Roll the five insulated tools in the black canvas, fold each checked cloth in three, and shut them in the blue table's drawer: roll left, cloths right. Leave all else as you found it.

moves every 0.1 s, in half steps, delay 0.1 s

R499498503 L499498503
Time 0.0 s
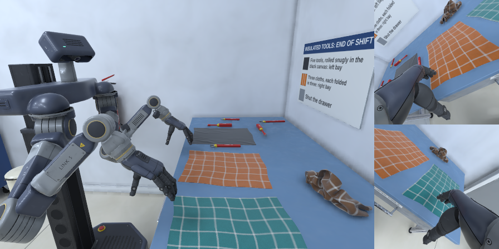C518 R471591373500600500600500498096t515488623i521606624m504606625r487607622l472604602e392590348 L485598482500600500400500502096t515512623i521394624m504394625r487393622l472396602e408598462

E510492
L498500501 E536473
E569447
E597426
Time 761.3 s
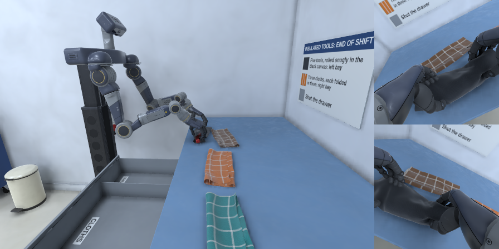C518 R512608534508596525599495490031t516525624i521571625m504571625r487566621l473568609e409587511 L514606569503597474401506511058t514489624i521416625m504416625r488416621l473414610e429582634

R498510498r500499500 L500498500
R498512498t500508499m500498499 L500496500t500505500i500495500m500495500r500495500l500495498
R498514498t500507499 L500496502
R498516498 L500494504t500505500i500495500m500495500r500495500l500494498
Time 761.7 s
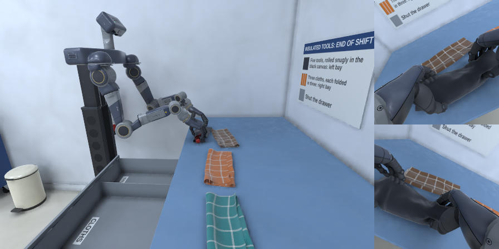C518 R512608535508596526599494490030t516526624i521571626m504571625r487565621l473568609e409587511 L515605570503596474401506510070t515495624i521411625m504411625r488410621l473410609e430582635

R498520498t499506499i500494499 L503492508i500497500
R498522498 L503490510t500505500i500495500m500495500r500495500l499494498
R498524496 L503488512i500497500r500497500
R498528496t498507499 L503486514t500504500i500496500m500496500r500496500l500496498
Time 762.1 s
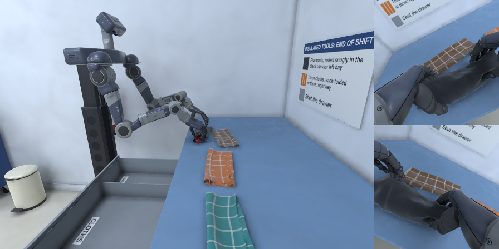C518 R512609535508596526599494490030t518526624i522572626m504571625r487565621l473568609e409587511 L515604571503596474401506511080t515501624i521405625m504405625r488405622l472405607e430581635

R496528496t498509498i499492498m500497499 L503486514
R496530496t497510498i499490498 L503490510t500503500i500498500m500498500r500498500l500498499
R496530496t497511498i499489498m500496499 L503494506500500502500r500499500
Rt497511498 L502496502
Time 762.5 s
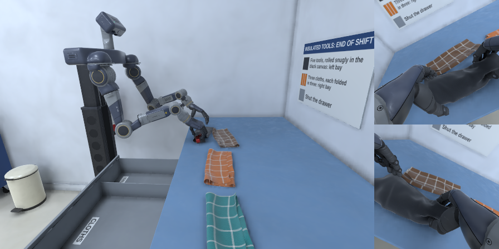C518 R513609535509596526599494490030t520527623i522573626m504571625r487565622l473568609e409587511 L516601574503596474401506510089t515505624i521401625m504401625r488401622l472401605e430581636

Rt497507499i500496499m500499500r501497499
R494520501t497500501i500501500m500501501l499499500 L498498500
Rt497499501i500502500r500498499
Rl500499500
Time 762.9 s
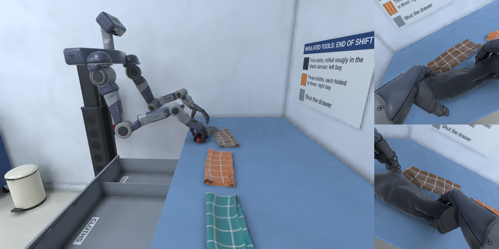C518 R513610534509596526599493490024t518529623i521566625m504568624r488569622l473567609e409587511 L516601574502597474401505510090t515506624i521401625m504401625r488400622l472400605e431581636

Rr500499500
hold
Ri500499500 L502502500
hold
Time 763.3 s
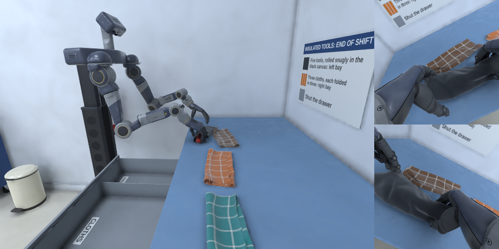C518 R513611534509596525599493490027t517526624i521568625m504568624r487569622l473567609e408587511 L516601575502597474401505510090t515506624i521401625m504401625r488400622l472400605e431581636

Rt499504499
hold
hold
hold
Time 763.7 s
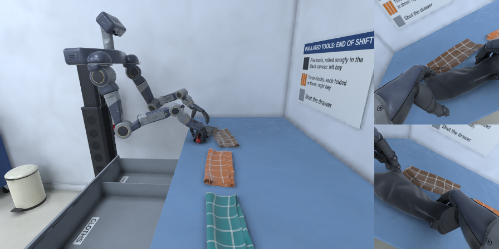C518 R513611534509596525599493490028t516525624i521568625m504568624r487569622l473566609e408587511 L516601575502597474401505510090t515506624i521401625m504401625r488400622l472400605e431581636

Rt500506499i500498500m500501501
hold
hold
hold
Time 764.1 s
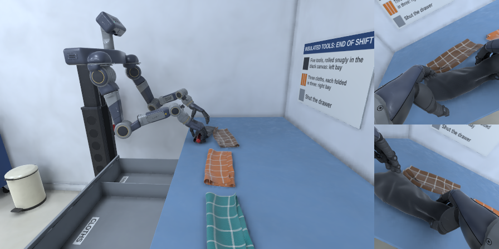C518 R513611534509596525599493490027t516525624i521568625m504568624r487569622l473566609e408587511 L516601575502597474401505510090t515506624i521401625m504401625r488400622l472400605e431581636

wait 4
R496514500 L500498500
R496512500 L500494502502500500500
R496508502 L501492506504500500500
R496502502 L499490508506500499500
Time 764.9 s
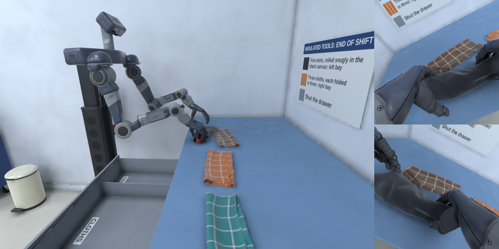C518 R513611534509596525599493490027t516526624i521568625m504568624r487569622l473566609e408587511 L516600575502597474401505510090t515506624i521401625m504401625r488400622l472400605e431581637

R498500500 L499490510506500499500
R498498500500498502500t500505500 L499490510506500499500t500501500i500499500m500499500r500499500l500499500
R498498500500494500500t500504500i500499500 L499490510
R498498500500492500500t499503500 L499492510504500500500i500499500m500498500r500498500l500499500
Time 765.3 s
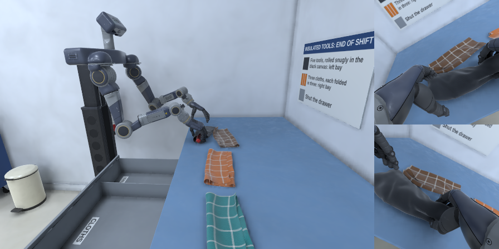C518 R512610534507596525599495491027t516526624i521567625m504569624r487569622l473566609e409587511 L517599577503598479401505511091t515506624i521400625m504401625r488400622l472400605e433580637

R498498500500490500500m500500501l500499500 L499494510
R498498500500490500500t499502500 L499494508504500500500t500501500i500499500m500498500r500498500l500498499
R496500500500490500500 L499494508
R496500500500490500500m500499500l500499500 L499494508502500498500t500502500i500498500m500498500
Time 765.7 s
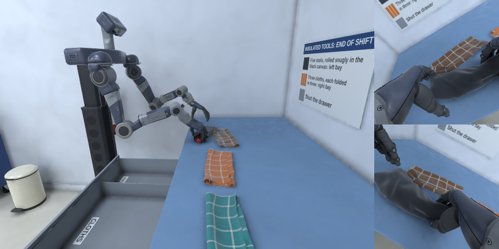C518 R512610534506596526600495498027t516526625i521567625m504569625r487569622l473566609e410587511 L517597579503598481401505511094t515507624i521399625m504399625r487398622l472399604e433579638

R496500500500490500500 L499496510502498498500m500499500r500499500
R496500500500490500500 L499496508504500500500m500499500r500498500l500499500
R494500501500490500500 L499496508504500500500m500499500
R494498501500490500500 L499498508t500501500i500499500l500499499
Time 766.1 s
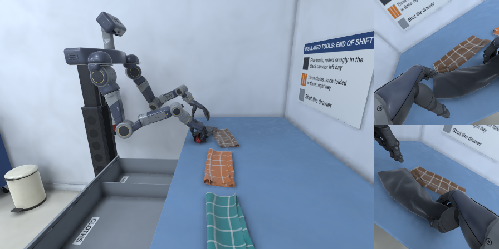C518 R512610534504597526600495505026t516527625i521567625m504569625r488568622l473565609e410587510 L517596581504599483401505510096t515510624i521397625m504397625r487397622l472398604e433579638

R494498501500490500500 L497498506502500500500m500499500
R496500500500492500500t499501500l500499500 L498498504m500499500
R496500500500494500500 L498498502502500500500
L498498502l499496498
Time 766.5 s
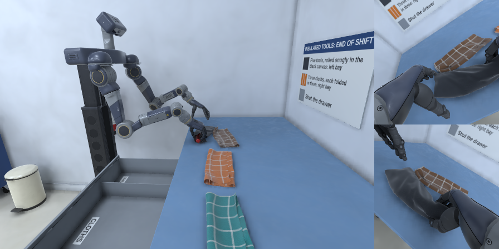C518 R511610534502597526599495512026t516527625i521567625m504569625r488568622l473565609e411586509 L517596583504599485401505510096t515510624i521397625m504396625r487396622l473400605e433579639

hold
hold
hold
hold
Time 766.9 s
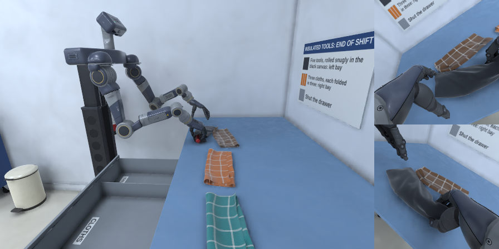C518 R511610534501596526599495513026t516527625i521567625m504568625r488568622l473564609e411586509 L517596583504599485401505510096t515510624i521397625m504396625r487396622l472397603e433579639

L496498500
hold
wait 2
Rl499501500 L500500496500502500500
Rt500498499i500501500m500501500r500502500l499504500 L501500494500504500500m500499500r500499500
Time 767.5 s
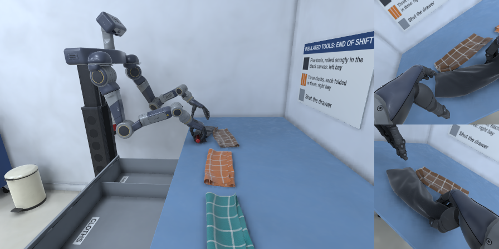C518 R511610534501596526599495513026t516527625i521567625m504568625r488568622l473564609e411586509 L517596583504599485401505511096t515510624i521397625m504396625r487396622l472397603e433579639

R498500500500502498500t499496499i500504500m500503500r500504500l500509500 L505498489500508500500
Rl500508500 L506498483498512502500t501501500i500498499m500499500r500499500
R500498500500504500500t500494500i500507500m500506500r500505500l500509500 L508500479496516502500
Ri500504500m500505500 L510502479496518500500t500501500i500497499m500499500r500499500l500499500
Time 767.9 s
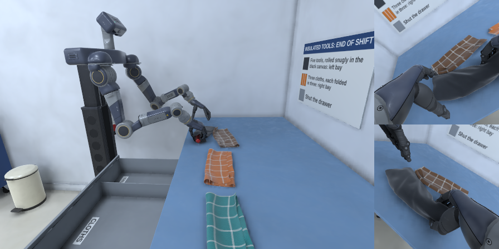C518 R511610534502597526599495512033t515523624i521571625m504571625r488572622l472573609e410587509 L518596580501599484402504518096t515511623i521398626m504395625r487394622l472397603e435578639

R500498500500504500500t500494500i500505500m500506500r500505500l500506500 L510502483496518500500
R500498500500506500500r500504500 L509504485496518502500t500501500m500499500r500499500e519486508
R500498500500506500500t500495500i500504500m500505500r500505500l500504500 L507504487496516502500i500497499e519486508
R500498500500504500500t500496500i500503500r500504500l500503500 L507504491498516502500
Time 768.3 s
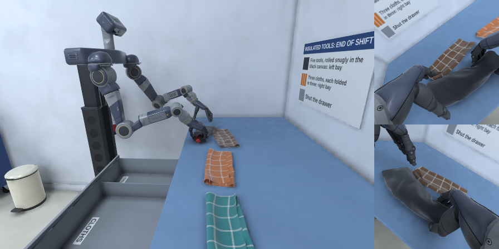C518 R511610534503597526600495508046t515517624i521577625m504578625r487578622l472580609e410587510 L521597576498598482405503531096t515512623i521396625m504394625r487393622l472398603e439575640

R500498500500506500500t500495500i500505500m500504500r500505500l500504500 L506506495498514500500
R500498498500506498500l500504500 L506506495498510500500
R498500500500506498500t500495500i500504500m500504500r500504500 L506508497498508502500
R498500500500506500500r500503500l500503500 L506510497498508502500
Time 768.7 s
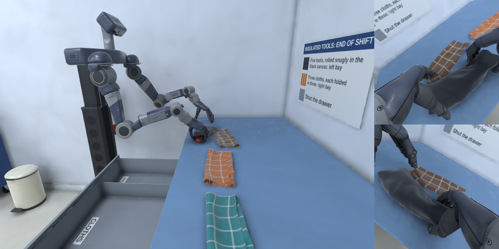C518 R512610534504597526600494504056t515512624i521583625m504582625r487583622l472585609e410587510 L522598575495598481408503540096t515512623i521394624m504394625r487393622l472398603e442574640

R500500500500506500500t500495500i500504500m500505500r500505500 L506514497498510500500
Rm500503500r500503500l500503500 L506514497498510500500
R500500500500504500500t500495500i500505500m500505500r500505500 L504514500498508502500
R500500498500506500500t500497500i500503500m500503500r500503500l500503499 L502514500498508502500
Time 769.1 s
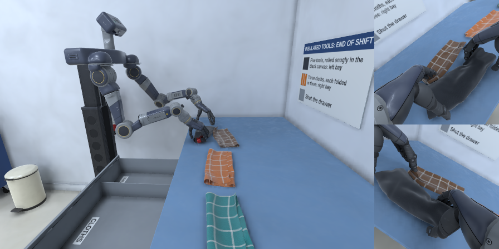C518 R512610534505597526600495500066t515506624i521587625m504587625r487588622l472589609e410587510 L524602574492598480412502547096t515512623i521394624m504394625r487393622l472398603e443573640

R500502498500506500500t500496500i500504500m500504500r500504500l500504498 L502514500498508500500
R498502500502506500500 L500514500500506500500
R498502500500506500500t500497500i500502500m500503500r500502500l500505498 L498514498
R500502500500506500500i500502500r500502500l499505498 L498514498
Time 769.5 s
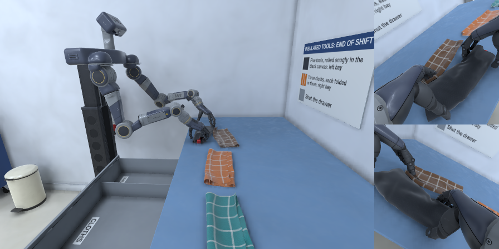C518 R512611534506596526600495496075t515502624i521592625m504592625r487592622l473590609e409587511 L525605574490597480414502551096t515512623i521394624m504394625r487393622l472398603e444572640

R500504500500506500500 L496516500
R498508500t500498500m500501500r500502500 L496516500
R498508500500504500500 L496514500
R498504500500504500500 L496512500
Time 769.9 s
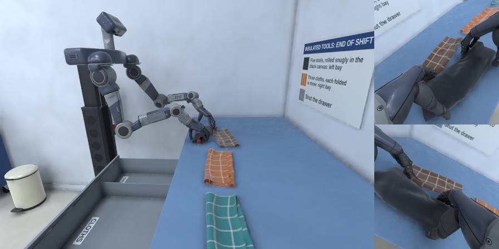C518 R513612534507596525600495492079t514500624i522593625m504593625r487594622l473592608e409587511 L524609574490597480414502551096t515512623i521394624m504394625r487393622l472398603e443573639

R498502500 L496508500
R498502498500502498500 L498504500
L498502498
hold
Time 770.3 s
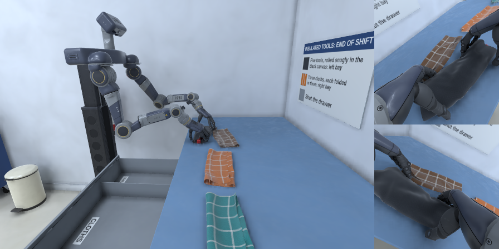C518 R513613534508596525599494490079t514499624i522593625m504594625r487595622l473592608e408587511 L524611574490597480414502551096t515512623i521394624m504394625r487393622l472398603e442574639

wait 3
L496498500
L494500501500498500500
L490502501500496500500
L488502499500494500500
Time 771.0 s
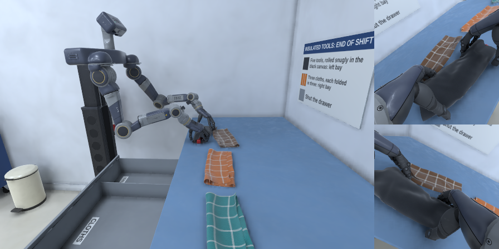C518 R513613534508596525599494490079t514499624i522593625m504594625r487595622l473592608e408587511 L524611574490597480414502551096t515512623i521394624m504394625r487393622l472398603e441574639

L484504500500492500500
L482504500500492500500
L482506500500490502500
L482508500498488502500r500502500
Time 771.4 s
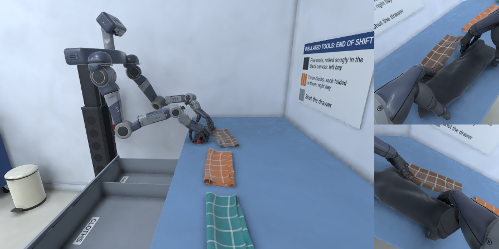C518 R513613534508596525599494490079t514499624i522593625m504594625r487595622l473592608e408587511 L521611574492597479411503546096t515512623i521394624m504392625r487392621l472398603e438577639

L482510498498488502500m500503501
L481512496500490504500e488506499
L481504496500490504500
L479504496498488502500
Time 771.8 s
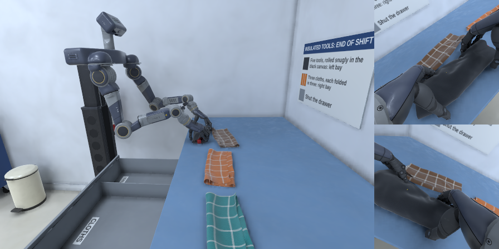C518 R513613534508596525599494490079t514499624i522593625m504594625r487595622l473592608e408587511 L518612574494597477407503538096t515512623i521393624m504392625r487393621l472398603e433579638

L479504496498488502500i500501501m500504501
L481502494500488502500
L481502494500488502500i499502501
L481502494500488502500
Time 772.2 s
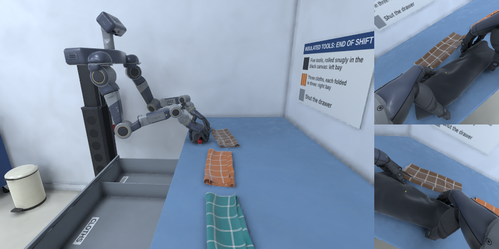C518 R513613534508596525599494490079t514499624i522593625m504594625r487595622l473592608e408587511 L515613573495597476404503529096t515512623i521393624m504393625r487393621l472397603e429582637

L483500496500488502500
L483500496500490502500i500503501
L481500496500490500500
L481500494500488500500
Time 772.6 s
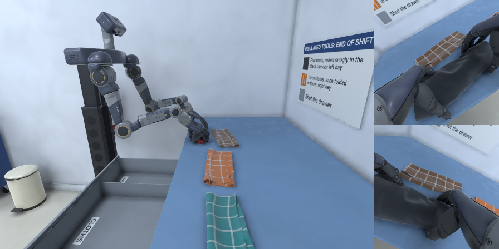C518 R513613534508596525599494490079t514499624i522593625m504594625r487595622l473592608e408587511 L511613572497597475402502520096t515512623i521393624m504394626r487393621l472397603e425584635

L483500494500490500500m500501500
L487500495500492500500
L490500497500494502500
L492500499500496502500
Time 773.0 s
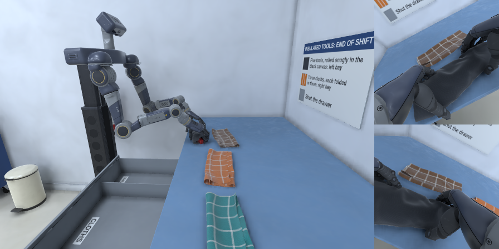C518 R513613534508596525599494490079t514499624i522593625m504594625r487595622l473592608e408587511 L508613571499597474401502512096t515512623i521394624m504395626r487393621l472397603e421585632

Lm500500499
hold
Li501502501m500499500
hold
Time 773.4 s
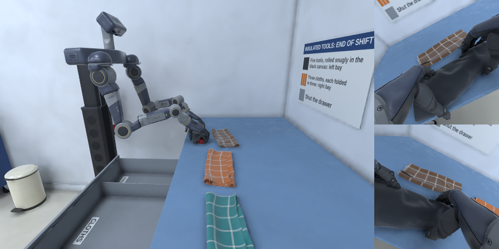C518 R513613534508596525599494490079t514499624i522593625m504594625r487595622l473592608e408587511 L508613571499597474401502510096t515512623i521394624m504394625r487393621l472397603e421586632

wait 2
Li500502500
hold
Ri499501500m500501500l499504499
L496500498500500498500
R496498500i500501500 L496500498500500496500i499503501
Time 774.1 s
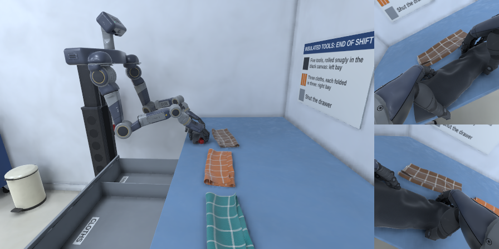C518 R513613534508596525599494490080t514499624i521594625m504594625r487595622l473593608e408587511 L508613571499597474401502510096t515512623i522395624m504394625r487393621l472397603e421586632

R492498501 L494500501499500494500i499504501
R490500501t501499500i500501500m500501500r500501500l500501500 L492502501499500494500i499506502
R488500501 L492504501499500492500i500506502
R488498501 L490504501499500492500i500507502
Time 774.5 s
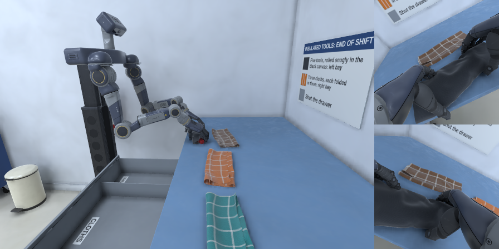C518 R512613534508596525599494490081t515499624i521595625m504595625r487595622l472596606e407588511 L507613570503596474401506510096t515512623i521397624m504394625r487393621l472397603e418587631

R488498501 L490506499499500492500i500507502
R486500501 L490506499499500492500i500507502
R486500501 L490504501499500492500i500506501
R486498501 L492504501499500492500
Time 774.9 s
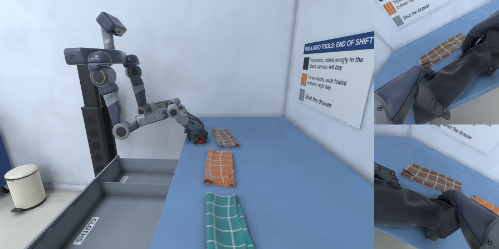C518 R509613535508596525599494490082t515498624i521595625m504595625r487596622l472596607e405588512 L506614570509596473401512510096t515512623i521401626m504394625r487393621l472397603e411588629

R486498501 L492504501499500494500
R486500501 L490504501499500494500t499498501i500505501m500502500r500502500l500499500
R486500501 L490502501499500494500i500506502
R486498501 L490502501500500496500m500501500
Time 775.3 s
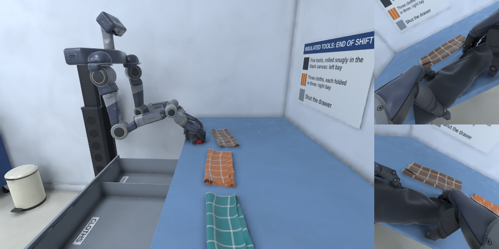C518 R507613535508596525599494490082t515498624i521595625m504595625r487596622l472596607e402589512 L505615571514595472402518510096t515512623i521403626m504394625r487394621l472397603e405589626

R488498501 L492502501500500496500t500494502i500504501m500502501r500508500l500506503
R488500501 L492504501500500496500t500489503i500505500m500503501r500508500
R488500501 L492504501t500485503i500507500m500505500r500506500l500505503
R490498501 L492502503500500498500t500487502i500508500r500503500
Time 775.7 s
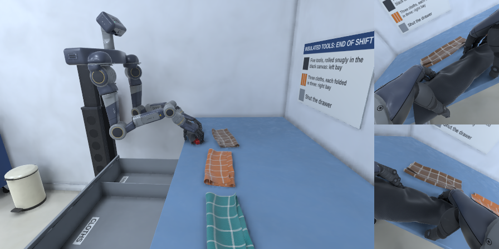C518 R504613535508596525599494490082t515498624i521595625m504595625r487596622l472596607e400589512 L503615571518594472403521510092t516507625i521402626m504397626r487402621l472401605e400590624

R494498501 Lm500503500l500502501
Lt499497500m500502500r500503500l500503501
L498500500t499501500r500504500l500503501
Lt499503500i500504500l500502501
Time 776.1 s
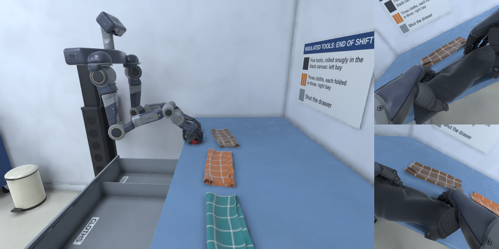C518 R503613535508596525599494490082t515498624i521595625m504595625r487596622l472595607e399589512 L503615571519594472403522509079t517497626i521405626m504401626r488405621l472405607e399590622

Lt499504499
Lt499503499i500502500m500499500
hold
hold
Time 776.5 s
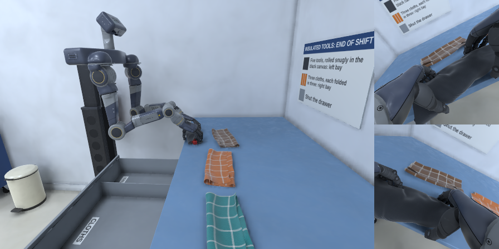C518 R503613535508596525599494490082t515498624i521595625m504595625r487596622l472595607e399589512 L502616571519594472403522510083t516502626i521406625m504402626r488408621l472407608e399590622

Lt499501500
Lt499502500
hold
Li500501500
hold
Lt500501500i500498501m500499500r500496501l500497499
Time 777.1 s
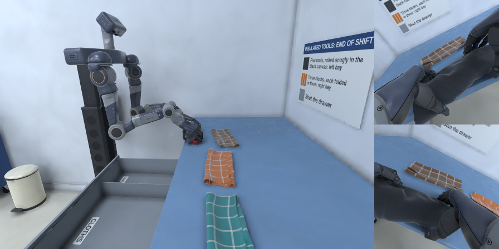C518 R503613535508596525599494490082t515498624i521595625m504595625r487596622l472595607e399589512 L502616571519594472403522510087t515505625i521405625m504401626r488408621l472407608e399590622

Li500496500r500493501l500494498
L498498500500500502500i500496500r500493500l500494497
L500496500500500504500i500499500r500501500l500499500
L502496500500500504500t500495501i500504501m500502500r500505500l500503502
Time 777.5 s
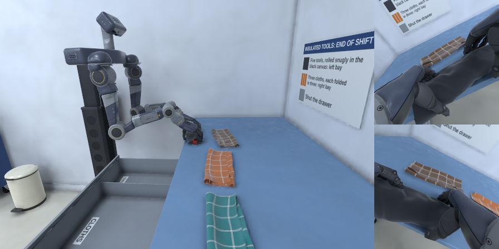C518 R503613535508596525599494490082t515498624i521595625m504595625r487596622l472595607e399589512 L502616571518594472403521510090t515506625i521402626m504400626r488401622l472402605e399590623

L500496502501500506500t500490502i500507501m500503500
Lt500489502i500507501m500503500
L500496500500500504500t500491501m500503500
L500496500501500506500r500501500
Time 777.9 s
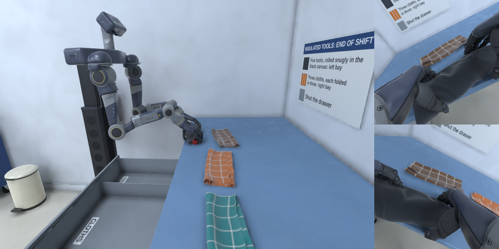C518 R503613535508596525599494490082t515498624i521595625m504595625r487596622l472595607e399589512 L503615571515595472402518510081t515500626i521405626m504403626r488406622l473406608e402590624

L500496500501502506500t500494500i500505500m500502500r500502500l499500500
L500496500501502506500i500506500m500502500
L500496500501500506500t499495500r500502500
L500494500501500506500t499494500i500506500m500502500r500502500l500499500
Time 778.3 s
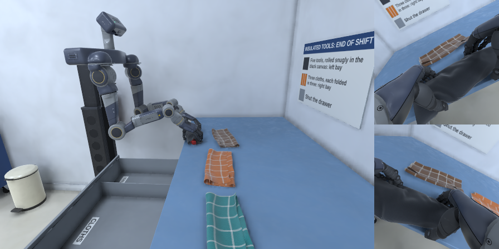C518 R503613535508596525599494490082t515498624i521595625m504595625r487596622l472595607e399589512 L503614571510596473401514510076t516496626i521406626m504405625r488407622l472408608e406589627

R496498500 L500494500501500506500i500506500m500502500r500502500l501500500
L500494500501500506500t500494500i500507500m500503500r500502500l500501500
L500494500501500508500t500494500m500503500r500503500
L500494500501500508500t499493500i500507501l500501501
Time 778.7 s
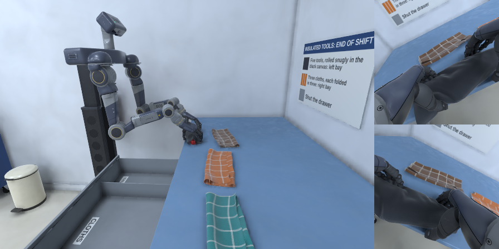C518 R503613535508596525599494490082t515498624i521595625m504595625r487596622l472595607e399589512 L503614571506596473401509510072t516495626i521408626m504407625r488409622l473409608e410588628

L500496500501502506500m500502500r500503500l500501501e526492515
L498496500501502506500t499494500l500502501
L498496502501500506500t499493500i500507500m500502500
L500498500501500506500
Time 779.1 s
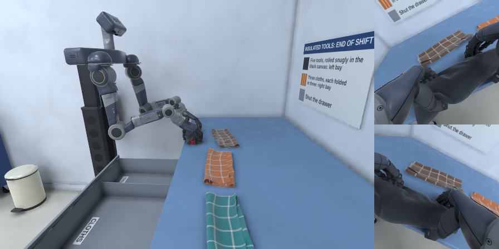C518 R503613535508596525599494490082t515498624i521595625m504595625r487596622l472595607e399589512 L503613571501596474401504510071t516494626i521409626m504409626r488410622l473410609e415587631

hold
L500496500500500504500r500503500
L500496500500500504500t500491499i500507500l500501500
L502496500500500504500
